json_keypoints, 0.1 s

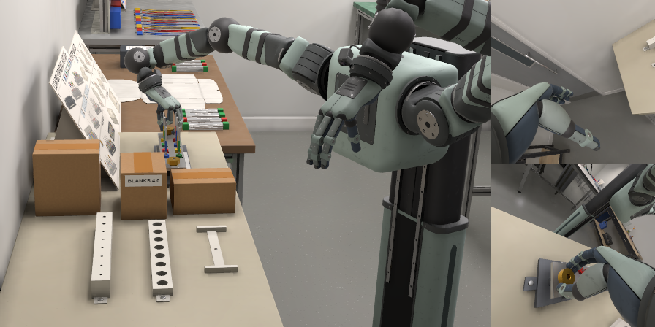R 266 -611 68, -1 1 -100, -45 89 1, 30, tips 13 17 105, 20 59 106, 5 59 106, -9 34 55. L 470 380 331, 0 0 -100, -97 -23 0, 81, tips 13 10 103, 18 -89 104, 3 -89 105, -11 -90 102. Base. Camera 1200 1310 718, -49 -80 -33, -86 51 4
{"right": {"points": [267.6, -611.6, 187.8, 277.6, -632.9, 67.5, 255.1, -588.6, 68.1], "thumb": [13.0, 17.0, 104.6], "index": [19.7, 59.3, 105.5], "middle": [5.3, 59.3, 105.6], "ring": [-8.6, 33.9, 55.2]}, "left": {"points": [470.3, 380.0, 450.8, 420.8, 368.4, 331.1, 518.7, 391.3, 330.6], "thumb": [12.6, 10.3, 103.3], "index": [17.7, -89.0, 104.3], "middle": [3.4, -89.5, 105.3], "ring": [-10.6, -90.1, 102.1]}, "base": [0.0, 0.0, 0.000]}

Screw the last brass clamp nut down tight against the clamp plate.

{"right": {"points": [267.6, -611.6, 187.7, 275.8, -629.3, 67.5, 257.0, -592.1, 67.9], "thumb": [13.0, 18.5, 104.6], "index": [19.7, 53.3, 105.5], "middle": [5.3, 53.3, 105.5], "ring": [-8.6, 33.9, 55.1]}, "left": {"points": [470.3, 380.0, 450.8, 420.9, 368.3, 331.1, 518.8, 391.2, 330.6]}}
